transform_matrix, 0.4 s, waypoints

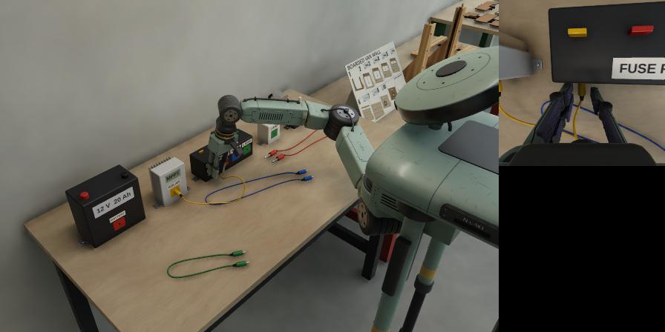R 794 82 874, 19 10 -98, 0 -100 -10, 30. Base. Camera -128 875 1767, 56 -58 -59, -72 -69 -1
matrix: 0.982 0.004 0.188 0.794 -0.014 -0.995 0.096 0.082 0.188 -0.097 -0.977 0.874; gripper: 0.030
base: 0.000 0.000 0.000

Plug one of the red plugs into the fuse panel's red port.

matrix: 0.982 0.005 0.187 0.790 -0.013 -0.995 0.097 0.081 0.186 -0.098 -0.978 0.880
